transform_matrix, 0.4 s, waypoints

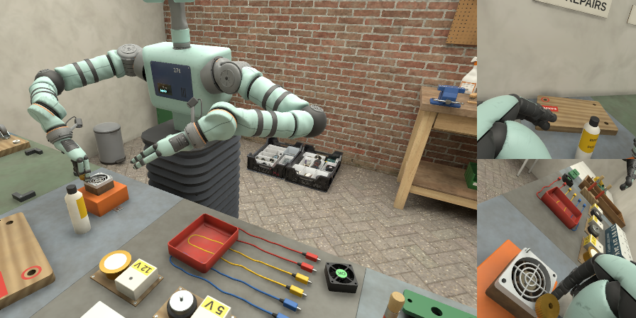R 481 -18 102, 0 -2 -100, 12 99 -2, 19, tips 13 19 104, 12 62 105, 6 38 53. L 435 229 219, 0 -82 -58, -100 0 0, 81, tips 13 10 103, 18 -89 104, 3 -89 105. Base. Camera 889 740 544, -78 -44 -45, -50 86 3
right matrix: -0.993 0.121 0.002 0.481 0.120 0.992 -0.023 -0.018 -0.004 -0.023 -1.000 0.102; gripper: 0.019; thumb: 0.013 0.019 0.104; index: 0.012 0.062 0.105; middle: 0.006 0.038 0.053
left matrix: 0.002 -1.000 0.005 0.435 -0.577 -0.005 -0.817 0.229 0.817 -0.001 -0.577 0.219; gripper: 0.081; thumb: 0.013 0.010 0.103; index: 0.018 -0.089 0.104; middle: 0.003 -0.089 0.105
base: 0.000 0.000 0.000

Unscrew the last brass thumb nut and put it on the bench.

right matrix: -0.527 0.850 -0.006 0.478 0.850 0.527 -0.010 -0.017 -0.006 -0.010 -1.000 0.103; index: 0.013 0.062 0.105; middle: 0.005 0.037 0.061
left matrix: 0.002 -1.000 0.005 0.435 -0.578 -0.005 -0.816 0.228 0.816 -0.001 -0.578 0.219
